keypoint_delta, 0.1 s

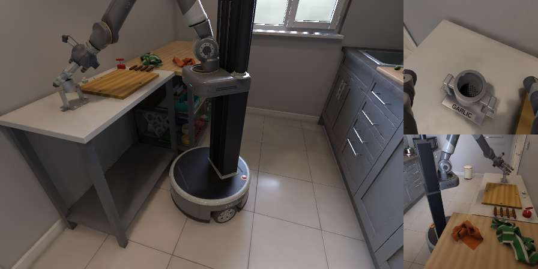R -618 309 927, -77 63 -10, -14 -1 99, 152, tips 0 -91 177, 30 121 160, 0 88 178, -30 124 157. Base. Camera 1315, 1 56 83, 100 -1 0

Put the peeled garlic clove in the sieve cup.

R500480502497500518501500482t500510499i500503496m500489500r500500500 B500500500
